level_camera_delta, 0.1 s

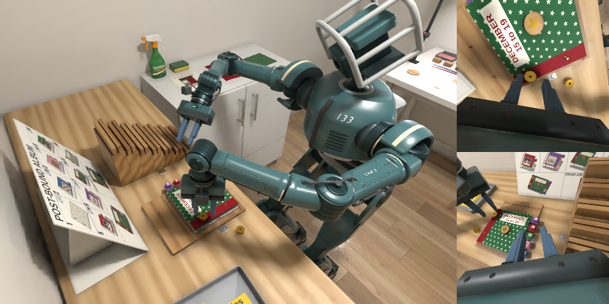R -124 602 721, -34 58 -74, -91 0 42, 28. L -51 672 501, 0 100 0, 100 0 -5, 36. Base. Camera 749, 2 67 74, 100 -2 0

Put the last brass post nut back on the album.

R500500500 L526502495500451500500 B500500500
